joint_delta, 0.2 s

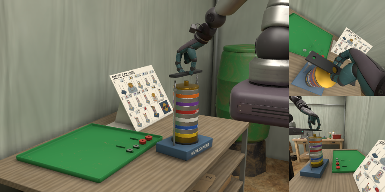R joints 91 28 61 122 -33 12 2, 428 -216 331, -1 2 -100, 98 -21 -1, 27, tips 15 24 124, 24 65 126, 6 66 125, -10 43 56, -22 42 51. Torso joints 846. Base. Camera -113 1058 551, 48 -84 -23, -87 -50 0

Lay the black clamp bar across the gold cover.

R499505498498498504497485t503523493i498487496m500490496r500500500l501500500 B500500500
